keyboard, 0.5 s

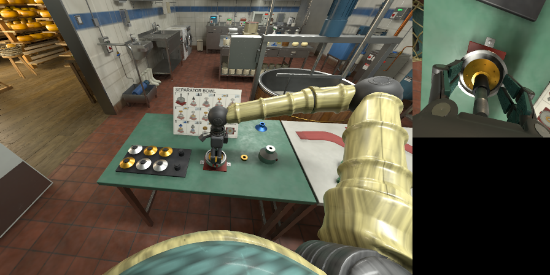R 51 574 500, 0 100 -1, 9 1 100, 84. Head -16 42. Camera 653, 0 68 74, 100 0 0

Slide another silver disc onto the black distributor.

> a19 r39 s2
